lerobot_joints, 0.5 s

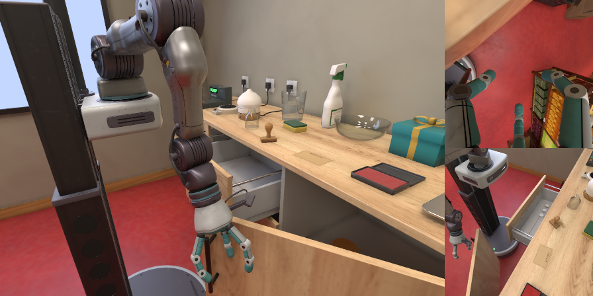R joints 77 73 109 -27 43, 154 -402 197, 10 -41 -91, -52 -80 31, 76, tips 0 -45 123, 38 22 123, -38 22 123. Torso joints 755. Camera 2 -706 570, 41 84 -36, 89 -46 -4
{"j1.pos": 76.8, "j2.pos": 73.4, "j3.pos": 108.8, "j4.pos": -27.2, "j5.pos": 43.4, "grip.pos": 63, "thumb_x.pos": 0.0, "thumb_y.pos": -44.9, "thumb_z.pos": 123.2, "index_x.pos": 38.3, "index_y.pos": 22.1, "index_z.pos": 122.9, "middle_x.pos": -38.3, "middle_y.pos": 22.1, "middle_z.pos": 122.9, "t1.pos": 754.7}

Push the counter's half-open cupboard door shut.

{"j1.pos": 68.1, "j2.pos": 76.3, "j3.pos": 111.8, "j4.pos": -33.9, "j5.pos": 53.8, "grip.pos": 63, "thumb_x.pos": 0.0, "thumb_y.pos": -44.3, "thumb_z.pos": 122.7, "index_x.pos": 38.6, "index_y.pos": 22.4, "index_z.pos": 122.9, "middle_x.pos": -38.5, "middle_y.pos": 22.4, "middle_z.pos": 122.9, "t1.pos": 754.7}
